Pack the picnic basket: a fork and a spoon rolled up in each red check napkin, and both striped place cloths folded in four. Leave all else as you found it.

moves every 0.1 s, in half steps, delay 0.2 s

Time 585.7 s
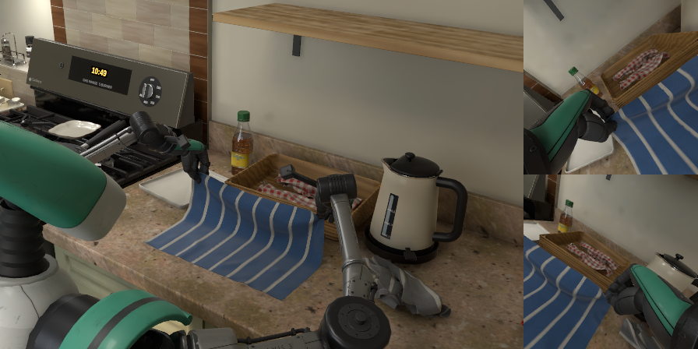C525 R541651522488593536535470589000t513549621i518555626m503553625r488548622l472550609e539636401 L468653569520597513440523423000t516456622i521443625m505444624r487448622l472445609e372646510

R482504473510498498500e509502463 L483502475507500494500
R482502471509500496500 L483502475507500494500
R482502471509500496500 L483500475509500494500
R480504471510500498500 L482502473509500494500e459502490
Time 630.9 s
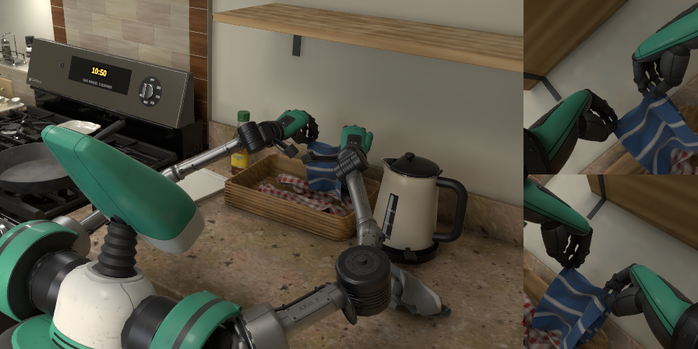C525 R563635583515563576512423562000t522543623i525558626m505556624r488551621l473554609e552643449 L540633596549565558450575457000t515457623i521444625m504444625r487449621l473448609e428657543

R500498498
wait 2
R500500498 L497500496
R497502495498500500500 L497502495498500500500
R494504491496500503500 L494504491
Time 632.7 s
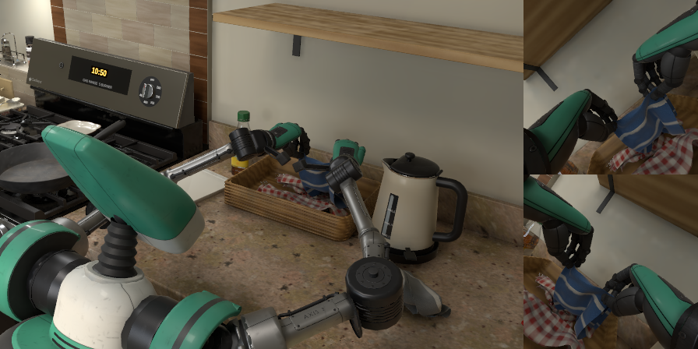C525 R557643573511572568516431570000t522543623i525558626m505556624r488551621l473554609e556644440 L534641586544574551447567448000t515457623i521444625m504444625r487449621l473448609e423661545

R491516486492500502500 L489516484493498504500
R491516486492498502500 L490516484493500504500
R489514484493498504500 L491516486492500502500
R491514486493498504500 L491516486492498502500
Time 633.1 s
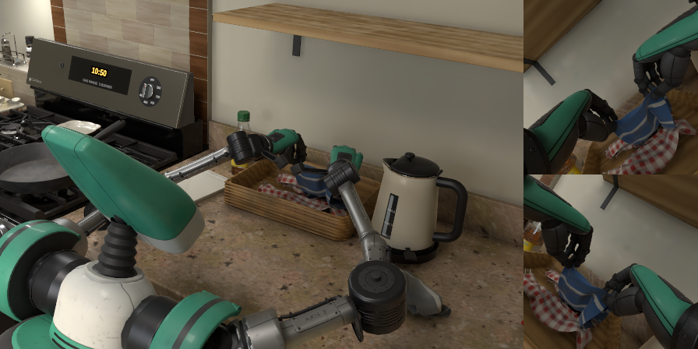C525 R555646570509576564517435574000t522543623i525558626m505556624r488551621l473554609e556644438 L531644583541578548446563444000t515457623i521444625m504444625r487449621l473448609e421663546

R491514486492498502500 L491516486493498504500
R491514487490500502500 L491514486493500504500e492500502
R491512487490500502500 L491514487492500502500e490500502
R489512488492500502500 L491514487492500502500
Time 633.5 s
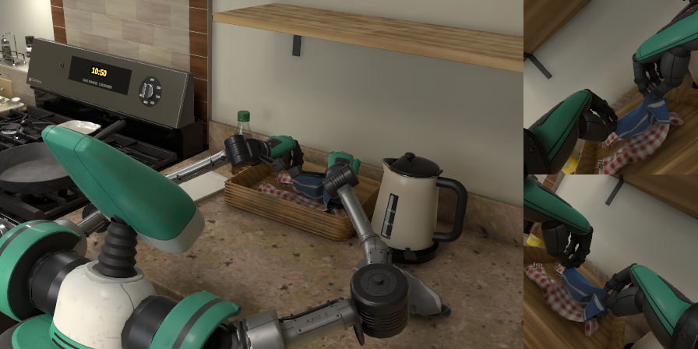C525 R553650567506579560517440578000t522543623i525558626m505556624r488551621l473554609e557644436 L529648580540581544445559441000t515457623i521444625m504444625r487449621l473448609e420664546

R491514487492500502500 L491516487492500502500
R493514487492500502500 L492516489492500502500
R493512487492498502500 L494514489492500502500
R492512489493498504500 L494514489491500504500
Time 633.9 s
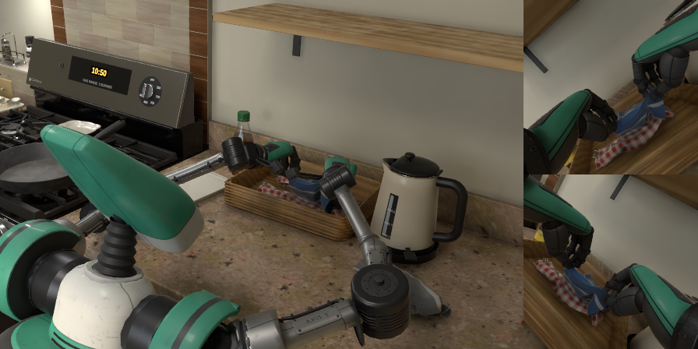C525 R551653564505583555518445581000t522543623i525558626m505556624r488551621l473554609e557644435 L527652577539584539445555437000t515457623i521444625m504444625r487449621l473448609e419665547

R492512489493500504500 L492514489491500504500
R494514491490500502500 L494514489492500502500
R494512491490500502500 L494514491492498502500
R494512493492500502500 L494514493493500504500
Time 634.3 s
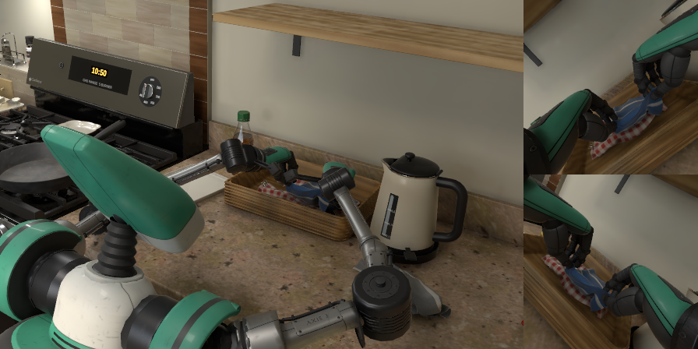C525 R549656562503586551519450584000t522543623i525558626m505556624r488551621l473554609e557644434 L526655574537587534443549434000t515457623i521444625m504445625r487449621l473448609e418667547

R495512495492500502500 L495514495492500502500
R497512495492500502500 L495516497492500502500
R495510497492500502500 L495518497493500504500
R496498501500500500500 L496498501500500500500
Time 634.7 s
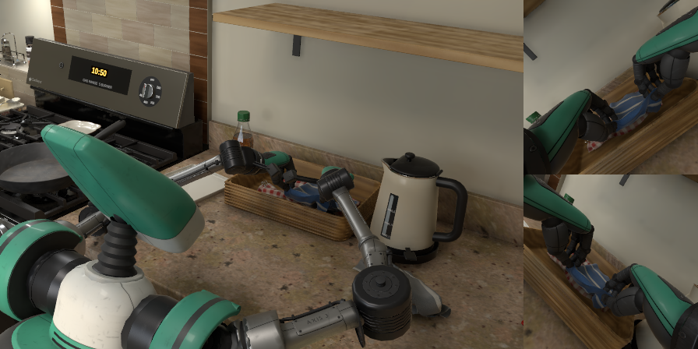C525 R548659560502589545520455587000t522543623i525558626m505556624r488551621l473554609e557643434 L525658573536589529443546432000t515457623i521444625m504445625r487449621l473448609e417667547

hold
R498492500 L496498501500500500500
hold
hold
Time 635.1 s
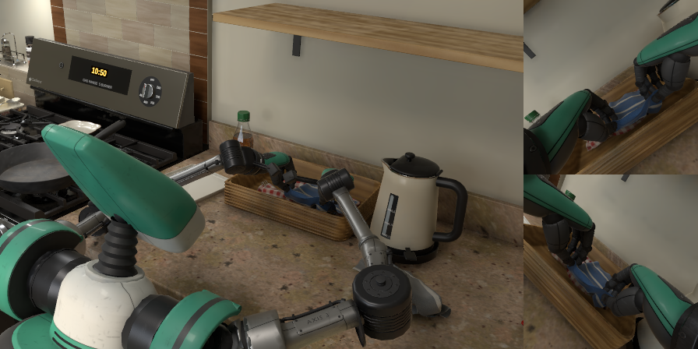C525 R548660560502590544520457588000t522543623i525558626m505556624r488551621l473554609e557643435 L525658573536589528443545431000t515457623i521444625m504445625r487449621l473448609e417668547

L498498500500500500500
Le496492501
hold
Le489480504
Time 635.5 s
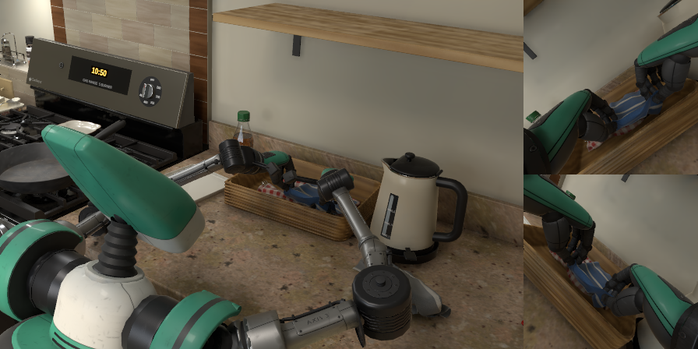C525 R548660560502590544520457588000t522543623i525558626m505556624r488551621l473554609e557644435 L525657573536589529443545431000t515457623i521444625m504445625r487449621l473448609e417667547

hold
hold
hold
hold
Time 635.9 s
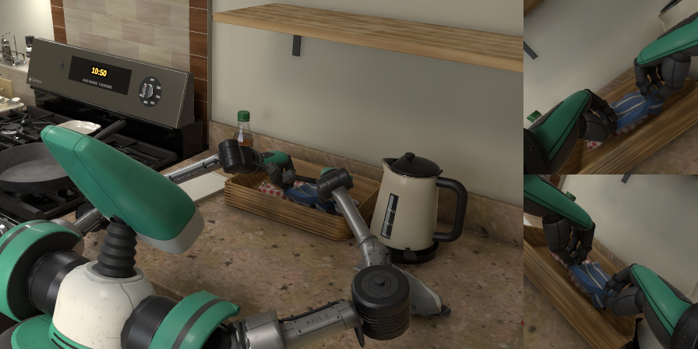C525 R548660560502590544520457588000t522543623i525558626m505556624r488551621l473554609e557644435 L525657573536589529443545431000t515457623i521444625m504445625r487449621l473448609e416665548

L500498498
hold
hold
hold
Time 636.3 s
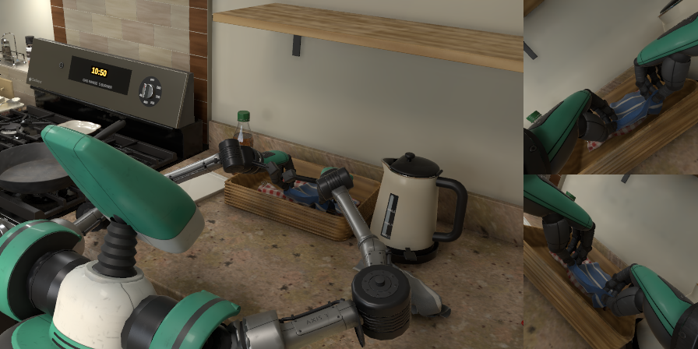C525 R548660560502590544520457588000t522543623i525558626m505556624r488551621l473554609e557644435 L525657573536589529443545431000t515457623i521444625m504445625r487449621l473448609e416665548

hold
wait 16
Rt496521490i495484493m500495498r500501501 Lt501496499i500505499m500501500r500499500l500499500
R500498498t494507497i496491497m499499500r500504501l500504500 Lt501501500i500502499m500499500r500496500l499496500
Rt493495501i497500499m499503501r500507500l499507500 L498498498t501507501i500498500m500497501r500492500l499492500
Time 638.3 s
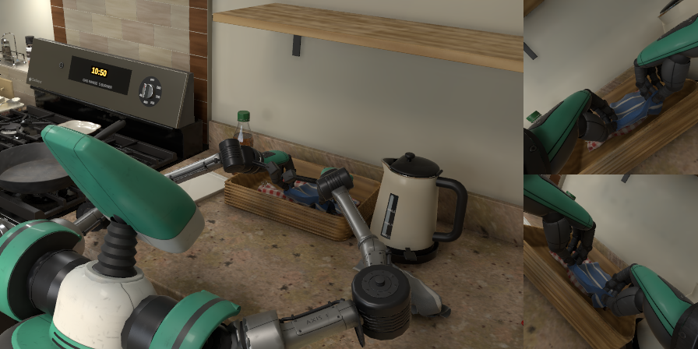C525 R548660560502590544520457588000t522543623i525558626m505556624r488551621l473554609e557644435 L525657573536589529443545431000t515457623i521444625m504445625r487449621l473448609e416665548

R498496498t494493501i498500499m500502501l500506500 Lt500505501i500499500m500499501r500495500l500495500
R498496498t494489502i498504500m500505501r500507500l500506500 L498498498t500509501i500494500m500495500r500493500l500494500
R497496496t497494501i499503500m500502500r500503500l500502500 Lt500503500i500498500m500499500r500498500l500498500
Rt500494500i500505500m500505500r500505500l500506500 L497498496t500506500i500494500m500494500r500494500l500493500
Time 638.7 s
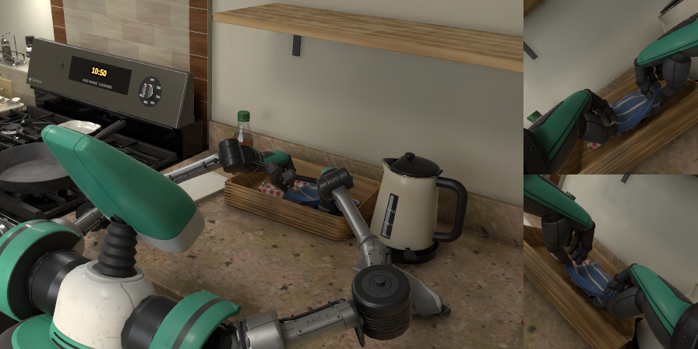C525 R548659560502590544520457588006t516537624i521558625m504558625r488558621l472560609e557644435 L525657572536589529443545431005t515463624i521443626m504442626r487443621l472441609e416664548

R500498498t501500500i500501500m500501500r500501500l500502500 Lt500501500i500499500m500499500r500499500l500498500
R498498498t501495500i500505500m500505500r500506500l500506500 Lt500506500i500494500m500494500r500494500l500493500
R498496498t500499500i500502500m500501500r500502500l500501500 L500498498t500501500i500499500m500499500r500499500l500499500
Rt500494500i500506500m500506500r500506500l500506500 Lt500506500i500494500m500494500r500494500l500494500
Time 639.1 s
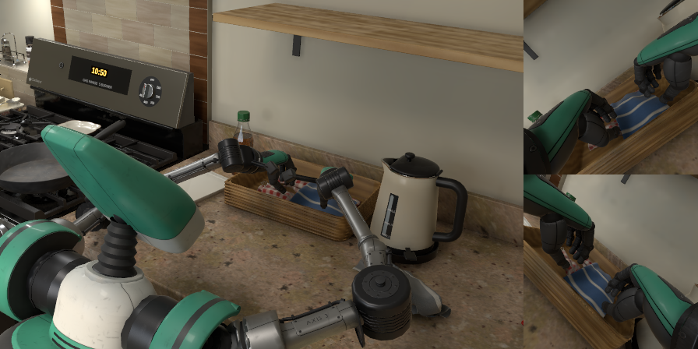C525 R548659559502590544520457588016t515531624i521562625m504562625r488563622l472565609e557643434 L524657572536589529443545431015t515468624i521438625m504438625r487438621l472436609e416664548

R499496496t500499500i500501500m500501500r500501500l500501500 L499498496t500501500i500499500m500499500r500499500l500499500
Rt500494500i500506500m500506500r500506500l500506500 L497498496t500506500i500494500m500494500r500494500l500494500
R497496496t500499500i500501500m500501500r500501500l500501500 L497496496t500501500i500499500m500499500r500499500l500499500
R497492496t500494500i500505500m500505500r500505500l500505500 L497492496t500506500i500494500m500494500r500494500l500494500
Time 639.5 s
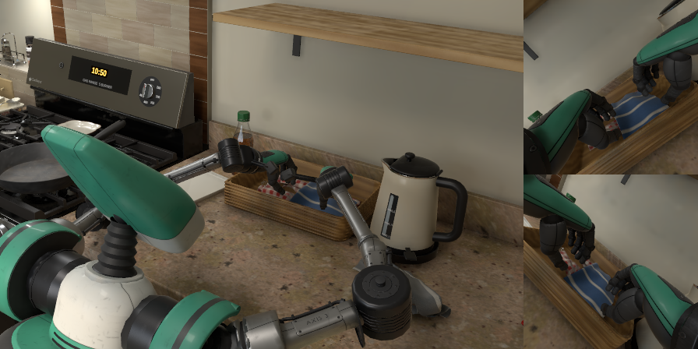C525 R547658559502590544520457588024t515527625i521567625m504567625r488567622l472569609e557643434 L524657572536589529443545431024t515472624i521434625m504434625r487434621l472431610e416664548

R497486495t500499500i500501500m500501500r500501500l500501500 L497486495t500501500i500499500m500499500r500499500l500499500
R494482493t500496500i500504500m500504500r500504500l500504500 L494480493t500505500i500496500m500495500r500495500l500496500
R492478491t500499500i500501500m500501500r500501500l500501500 L494476491t500501500i500499500m500499500r500499500l500499500
R494474489t500497500i500503500m500503500r500503500l500503500 L494470489t500504500i500497500m500497500r500497500l500497500
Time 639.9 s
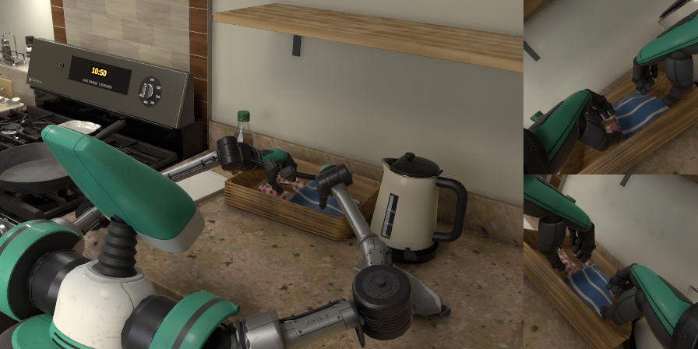C525 R547657558502590544520457588033t515523625i521571625m504571625r488571622l472573610e557643434 L523655571536589529443545431032t515477624i521429625m504429625r487429621l473427610e416664548

R493470487t500499500i500501500m500501500r500501500l500501500 L493466487t500501500i500499500m500499500r500499500l500499500
R491464486t501498500i500502500m500502500r500502500l500502500 L491462486t501502500i500498500m500498500r500498500l500498500
R491458486 L491456486
R490450484 L489452484
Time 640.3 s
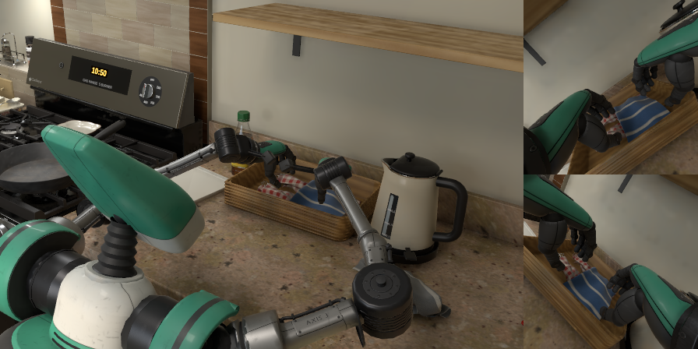C525 R545651556502590544520457588037t514521624i521573625m504573625r487574622l472576610e557641433 L522648568536589529443545431038t514479624i521427625m504427626r487426621l473424610e416661548

R489448484t500499500 L489448484t500501500
R489452484 L490450484
R491456486 L491458487e503470495
R494470491 L494470491
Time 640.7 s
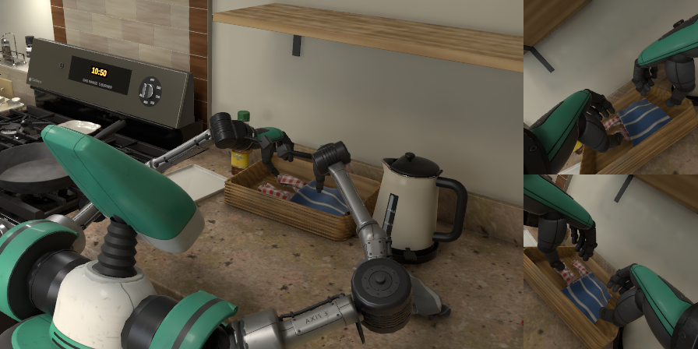C525 R543641552502590544520457588040t515520624i521574625m504574625r487575622l472577610e556638432 L520638565536589528443545431040t515480624i521426625m504425626r487425621l473423610e418656547

R495480495 L494478493
R497490496
hold
hold
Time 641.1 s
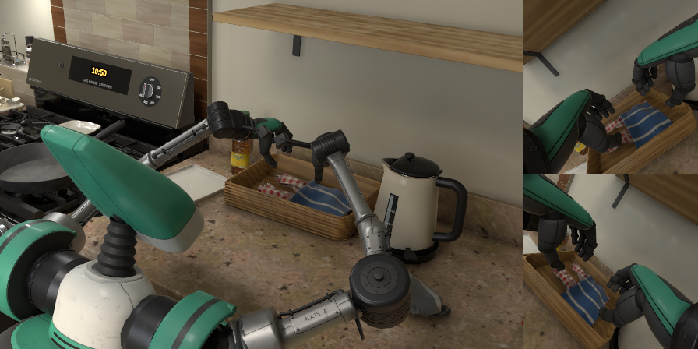C525 R542635550502590544520457588040t515519624i521574625m504574625r487575622l472577610e555636431 L518632563536589529443545431040t515481624i521426625m504425626r487425621l473423610e418652546

L500498500
R498488498 L499486496502500500500e507500496
R497470496502500498500e499494504 L497468495e516498489
R495452495e498486509 L497452495502500498500e518488480
R497442495502500500500e493474507 L497442495e515474474
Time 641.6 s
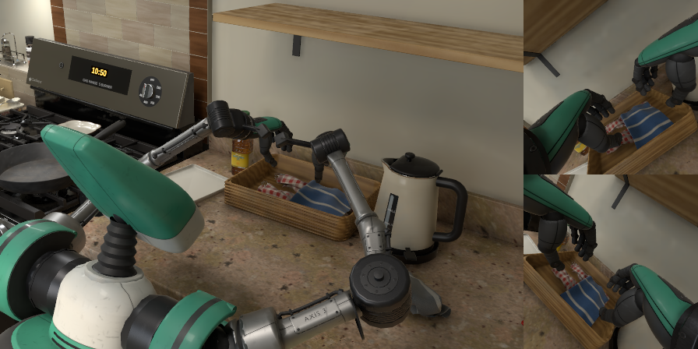C525 R542634550502590544520457588040t515519624i521574625m504574625r487575622l472577610e555635431 L518631563536589529443545431040t515481624i521426625m504425626r487425621l473423610e419651546

R497438495e489466508 L497440496e517466472
R498452498e489466504 L498452500e511468475
R500462502e490464502 L500462502e508468478
R503464504e490464502 L501464504e506470478
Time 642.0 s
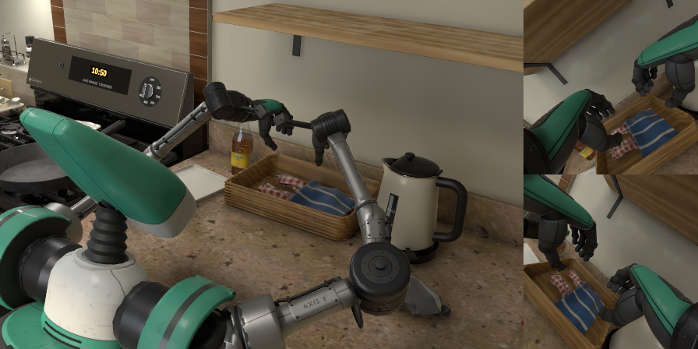C525 R541622549502589545519455587040t515519624i521574625m504574625r487575622l472577610e554630433 L518619562537588529443546432040t515481624i521426625m504425626r487425621l473423610e423646541

R500462502e488464502 L502462502e508468478
R500462502e489468504 L500464502e510470478
R500470502e491472504 L500472502e509478476
R503484504498500500500e492478502 L503484505e510486478
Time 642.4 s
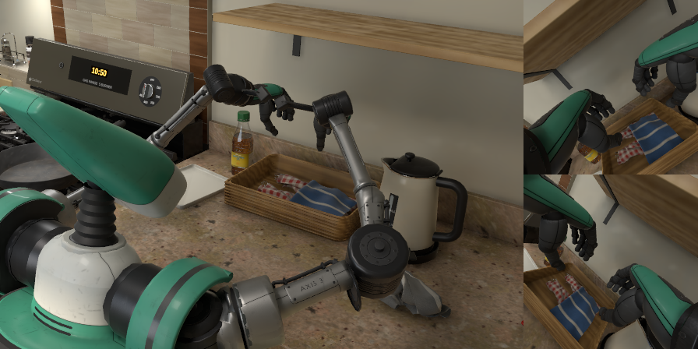C525 R541613550502589545519456588040t515519624i521574625m504574625r487575622l472577610e551622434 L518611562537588529443546432040t515481624i521426625m504425626r487425621l473423610e424639536

R503500505e496494503 L503498504498500502500e511500483
hold
L502504502
L500496502
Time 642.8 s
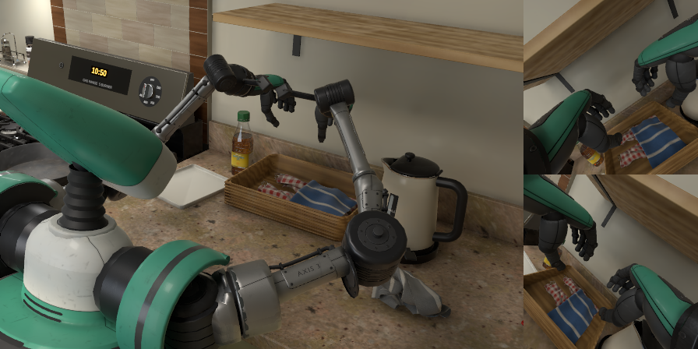C525 R542609550502590544519456588040t515519624i521574625m504574625r487575622l472577610e550618434 L518607563536589529443545432040t515481624i521426625m504425626r487425621l473423610e426636531

hold
B498499500
B488497499
B473493498
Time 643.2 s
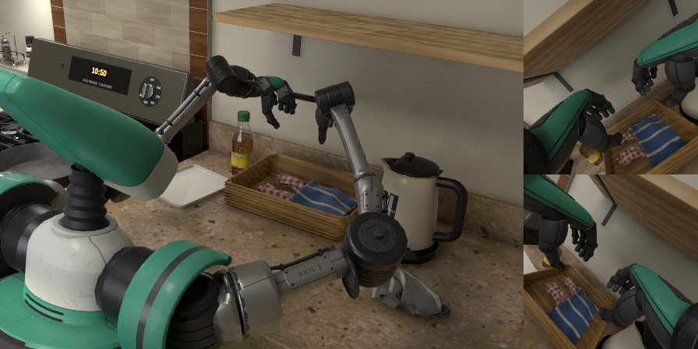C525 R542610551502590544520457588040t515519624i521574625m504574625r487575622l472577610e550619435 L519608563536589528443545431040t515481624i521426625m504425626r487425621l473423610e427637531

B460489498
B452486497
B450486497
B455488497
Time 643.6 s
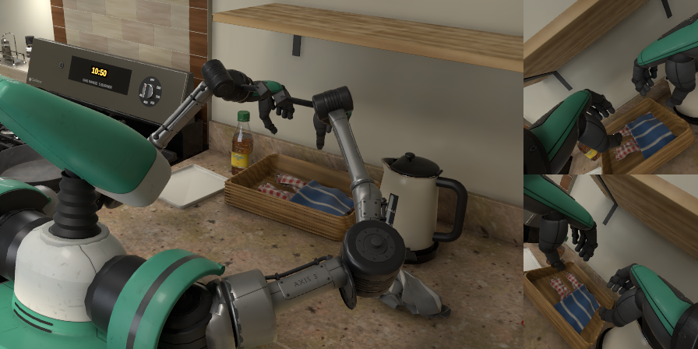C525 R540611542502590543520457588040t515519624i521574625m504574625r487575622l472577610e547619424 L516608555536589528442544431040t515481624i521426625m504425626r487425621l473423610e424637521

B467491498
B483495499
hold
hold
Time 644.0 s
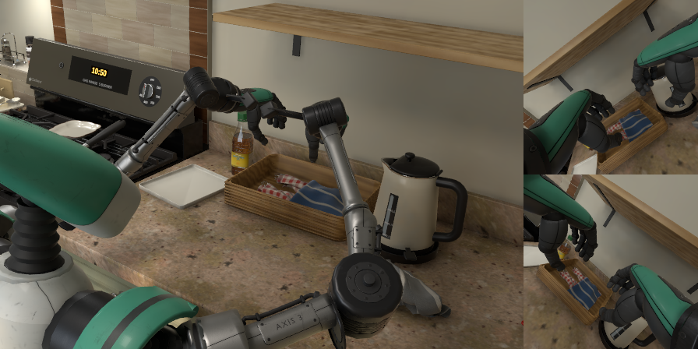C525 R534609519503590544521456587040t515519624i521574625m504574625r487575622l472577610e541619405 L511606532536589529442545433040t515481624i521426625m504425626r487425621l473423610e419637503

hold
hold
hold
hold
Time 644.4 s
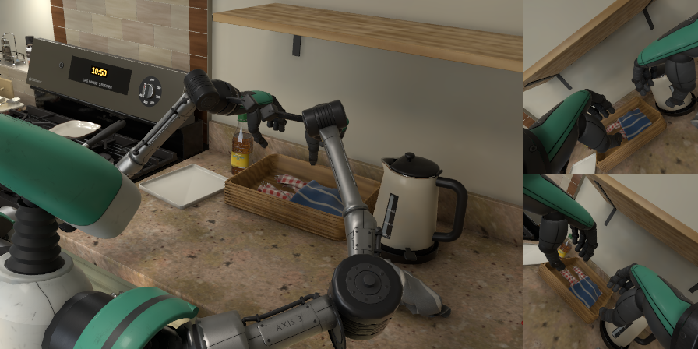C525 R535611521502590544521457588040t515519624i521574625m504574625r487575622l472577610e541619404 L512608534536589528442545432040t515481624i521426625m504425626r487425621l473423610e419637502

hold
R504504501498502500500 L496502503498500498500
R505506497498506502500 L492502500493502497500e485502507
R511510494498514502500 L481504498489504494500e471500516
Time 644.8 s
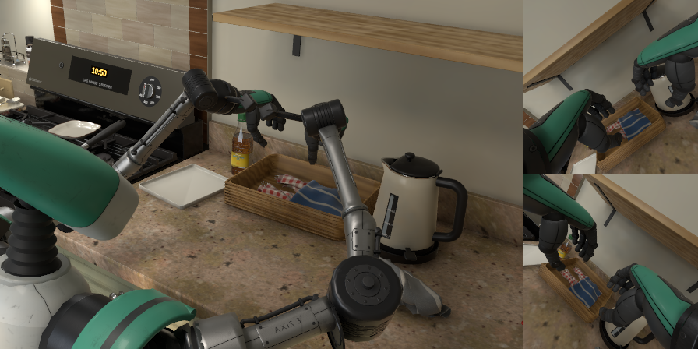C525 R534610519502590544521457588040t515519624i521574625m504574625r487575622l472577610e541619403 L511607532536589528442545432040t515481624i521426625m504425626r487425621l473423610e419637502

R519516492496520503500r500499500 L473506497484506491500t500501500i500499500m500499500r500499500l500499500e461504520
R527522490493524506500 L467510501477508488500e455510521
R531526490491528508500t500501500i500499500m500499500l500499500 L464512501473510487500
R532530489491532508500 L461514500472510485500t500501500
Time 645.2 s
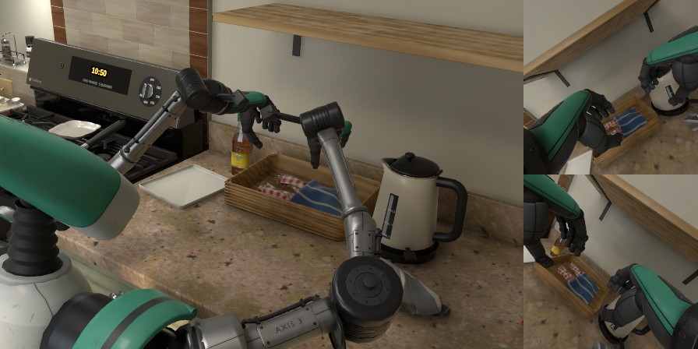C525 R537612518505591542529458586040t515519624i521574625m504574625r487575622l472577610e541619403 L508608532540589520442542430040t515481624i521426625m504425626r487425621l473423610e414637505

R532530487493532506500 L461514500472510485500t500501500i500499500m500499500r500499500l500499500
R530528488493530506500 L459514500471510486500
R530528488491530506500 L459514500471510486500t500501500l500499500
R532528489491532508500 L461516500472510485500
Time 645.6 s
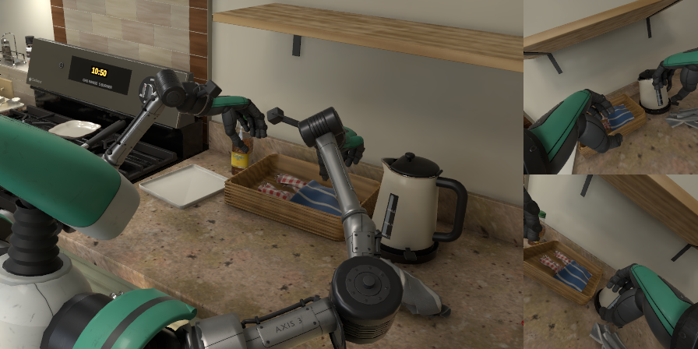C525 R544619516508593536550465579038t515520624i521573625m504573625r487574622l472576610e541619402 L501611532550587499441534427042t515482624i521425625m504424626r487424621l473422610e406644507

R532528489493532507500t500501500r500499500 L461516500473510487500t500501500i500499500m500499500r500499500l500499500
R532530489493530506500i500499500m500499500 L461516500473510487500
R532530487491530506500l500499500 L461516500471510486500t500501500r500499500l500499500
R532530487491530508500 L461516500471510486500
